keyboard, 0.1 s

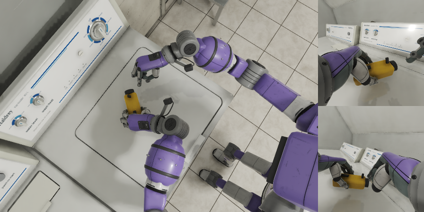R -70 795 239, -38 79 -48, -90 -44 0, 0, tips 21 44 80, 18 47 124, 6 44 74, -10 40 66. L -96 859 146, -25 84 48, 95 13 27, 46, tips 15 -14 124, 21 -76 125, 4 -76 125, -13 -75 122. Camera 948, 0 98 19, 100 0 0

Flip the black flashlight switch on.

R> d20 r5 w6 e1 L> d8 f5 s2 q4 x15
